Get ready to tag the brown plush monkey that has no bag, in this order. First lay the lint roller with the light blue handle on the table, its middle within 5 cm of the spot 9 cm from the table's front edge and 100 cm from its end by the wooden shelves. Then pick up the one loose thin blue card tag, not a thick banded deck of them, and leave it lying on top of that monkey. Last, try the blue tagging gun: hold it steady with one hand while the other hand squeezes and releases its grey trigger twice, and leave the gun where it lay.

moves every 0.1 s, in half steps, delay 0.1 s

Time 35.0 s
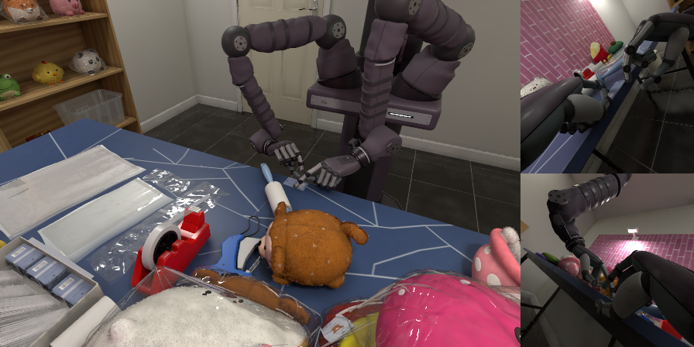C536 R533637446542542420520409463011t515523639i515562641m507535580r491532570l478532562e482548504 L549643427458590487586544528000t534412606i530382640m506468567r491471561l478470556e582516445

R510498484 L561502501i499508502
R508498489 L549502501
R507498491 L535502501
L522502501
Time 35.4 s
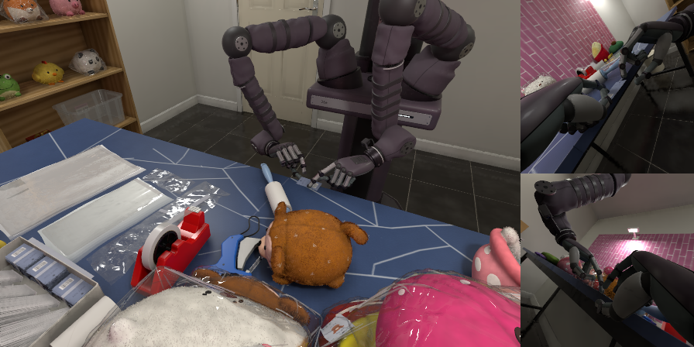C536 R534637443542542420520409463011t515523639i515562641m507535580r491532570l478532562e483548503 L557643428458590487585544528000t534412606i530383640m506468567r491471561l478470556e584517443

Li499507502
hold
Li499507503
Li499508503
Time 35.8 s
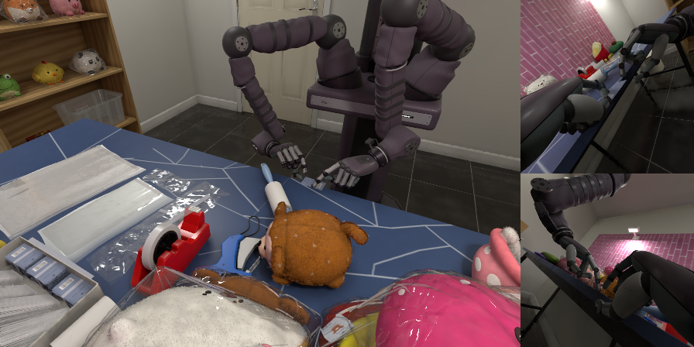C536 R535637443542542420520409463011t515523639i515562641m507535580r491532570l478532562e483548503 L559643428458590487585544528000t534412606i529384640m506468567r491471561l478470556e584517442

R504498499t500504500i500495500 Li499507503
R510498486 Li499506502
R516496473i500495500e509498478
R521496467t500503500i500495500
